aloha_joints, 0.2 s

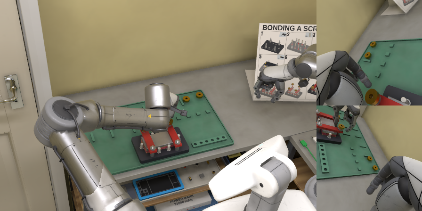R joints 95 95 -93 115 113 -45 -12, 594 -378 999, 0 0 -100, 71 71 0, 21, tips 14 25 134, 17 76 135, 7 47 80, -11 44 71. L joints 99 43 -99 111 58 -44 70, 647 -40 930, 2 -1 -100, -79 61 -2, 25, tips 14 -22 134, 17 -79 135, 7 -47 74, -11 -44 66. Torso joints 627. Base. Camera -352 408 2049, 67 -27 -69, -33 -94 5
[1.731, 0.755, -1.732, 1.937, 1.008, -0.764, 1.224, 0.24, 0.014, -0.022, 0.134, 0.017, -0.079, 0.135, 0.007, -0.047, 0.074, -0.011, -0.044, 0.066, 1.660, 1.653, -1.618, 2.000, 1.972, -0.782, -0.213, 0.20, 0.014, 0.025, 0.134, 0.017, 0.076, 0.135, 0.007, 0.047, 0.080, -0.011, 0.044, 0.071, 0.627, 0.000, 0.000, 0.000]

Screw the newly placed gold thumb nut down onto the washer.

[1.731, 0.754, -1.732, 1.936, 1.008, -0.764, 1.224, 0.25, 0.014, -0.021, 0.134, 0.017, -0.080, 0.135, 0.007, -0.047, 0.080, -0.011, -0.043, 0.070, 1.660, 1.653, -1.618, 1.999, 1.972, -0.782, -0.214, 0.20, 0.014, 0.025, 0.134, 0.017, 0.076, 0.135, 0.006, 0.047, 0.080, -0.011, 0.044, 0.072, 0.628, 0.000, 0.000, 0.000]
